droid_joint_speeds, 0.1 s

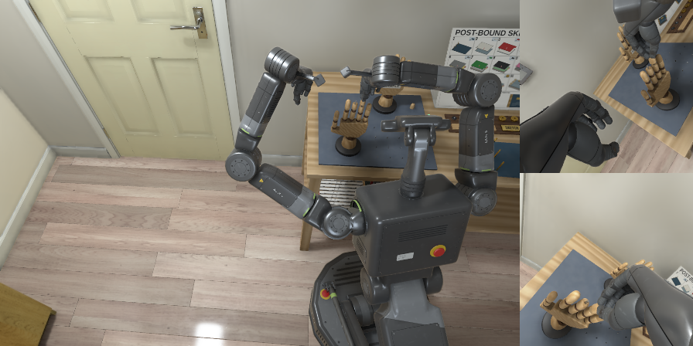R joints 160 5 -82 81 -82 111 -89, 471 41 1057, 0 0 -100, 96 -29 0, 0, tips 16 41 124, 21 53 125, 5 54 124, -12 67 121, -28 69 109. L joints 147 51 -61 86 110 -108 11, 469 255 1100, 0 0 -100, -77 64 0, 29, tips 15 -25 125, 21 -69 126, 4 -69 126, -13 -69 122, -28 -71 109. Torso joints 66. Base. Camera -347 490 1917, 56 -6 -83, -16 -99 -4

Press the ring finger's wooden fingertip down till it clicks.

[0.00, 0.00, 0.00, 0.00, 0.00, 0.00, 0.00, 1.00, 0.000, 0.000, 0.000, 0.000, 0.000, 0.000, -0.013, -0.004, 0.000, 0.000, 0.000, 0.000, 0.000, 0.000, 0.000, 0.00, 0.00, 0.00, 0.00, 0.00, 0.00, 0.00, 0.70, 0.000, 0.000, 0.000, 0.000, 0.000, 0.000, 0.000, 0.000, 0.000, 0.000, 0.000, 0.000, 0.000, 0.000, 0.000, 0.000, 0.000, 0.000, 0.00]
